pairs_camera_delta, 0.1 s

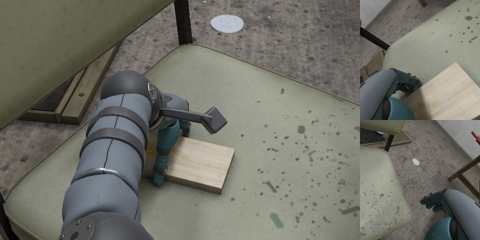R 310 -79 526, 0 73 68, -10 -68 73, 96, tips 15 -12 123, 21 106 124, 4 106 125, -13 107 122, -28 104 102. L -14 50 789, 0 73 69, -32 65 -69, 96, tips 15 12 123, 21 -106 124, 4 -106 125, -13 -107 122, -28 -104 102. Camera 1040, 0 -73 -69

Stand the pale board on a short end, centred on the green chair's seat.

R: position x=+0 y=+0 z=+0 rotation rx=+0.1 ry=+0.0 rz=+0.0 | L: position x=+0 y=+2 z=+2 rotation rx=+0.0 ry=-0.1 rz=+0.0 thumb thumb_x=+0 thumb_y=+0 thumb_z=+0 middle middle_x=+0 middle_y=+0 middle_z=+0
